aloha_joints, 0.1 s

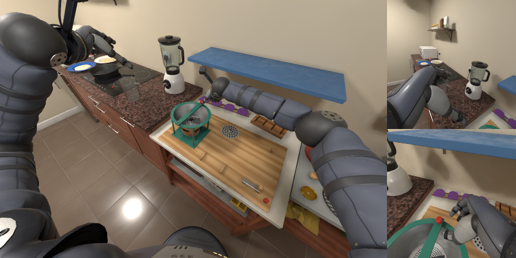R joints 86 9 -89 65 48 -59 106, 733 44 1079, 23 48 -85, 89 -46 -2, 20, tips 15 22 124, 15 70 125, 6 44 74, -10 40 66, -21 39 60. L joints 64 61 -22 129 39 -95 94, 537 319 1350, 72 -29 -63, -59 -73 -34, 96, tips 15 12 123, 21 -106 124, 4 -106 125, -13 -107 122, -28 -104 102. Torso joints 772. Base. Camera 129 14 1483, 68 11 -73, 17 -99 0
[1.109, 1.059, -0.381, 2.249, 0.686, -1.663, 1.639, 1.00, 0.015, 0.012, 0.123, 0.021, -0.106, 0.124, 0.004, -0.106, 0.125, -0.013, -0.107, 0.122, -0.028, -0.104, 0.102, 1.495, 0.165, -1.553, 1.138, 0.830, -1.033, 1.848, 0.21, 0.015, 0.022, 0.124, 0.015, 0.070, 0.125, 0.006, 0.044, 0.074, -0.010, 0.040, 0.066, -0.021, 0.039, 0.060, 0.772, 0.000, 0.000, 0.000]

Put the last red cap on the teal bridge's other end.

[1.106, 1.060, -0.381, 2.251, 0.685, -1.662, 1.640, 1.00, 0.015, 0.012, 0.123, 0.021, -0.106, 0.124, 0.004, -0.106, 0.125, -0.013, -0.107, 0.122, -0.028, -0.104, 0.102, 1.485, 0.328, -1.572, 1.380, 0.811, -1.052, 1.859, 0.20, 0.015, 0.023, 0.124, 0.015, 0.070, 0.125, 0.006, 0.044, 0.074, -0.010, 0.040, 0.066, -0.021, 0.039, 0.060, 0.773, 0.000, 0.000, 0.000]
